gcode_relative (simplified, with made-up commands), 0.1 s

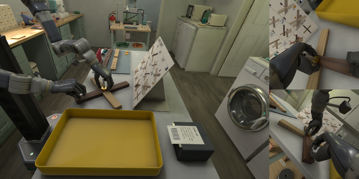R 379 -180 843, 46 21 -86, 78 36 50, 11, tips 15 34 124, 24 60 126, 6 60 125, -10 40 66, -21 39 60. L 483 -102 839, -1 -1 -100, -96 27 0, 34, tips 15 -22 125, 24 -71 125, 7 -71 126, -10 -40 66, -21 -39 59. Base. Camera 615 -716 1276, 6 81 -58, 100 -2 6

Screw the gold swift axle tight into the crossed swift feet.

T1 G91 G1 X0.0 Y0.0 Z0.0 A0.0 B0.0 C0.0 S21.9
T2 G91 G1 X1.1 Y0.8 Z-0.1 A-0.1 B-0.3 C11.3 S34.0
